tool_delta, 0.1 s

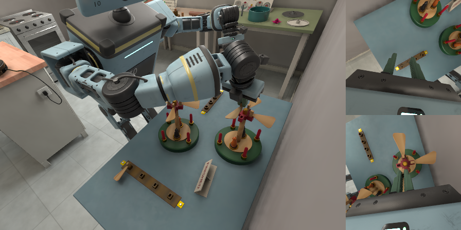R 198 422 468, 25 93 27, 73 0 -68, 6. L 249 459 811, 10 91 -41, -97 0 -22, 36. Base. Camera 700, -7 70 71, 99 10 0

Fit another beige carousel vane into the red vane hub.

R500505513499500499494 L500500500500500500500 B500500500
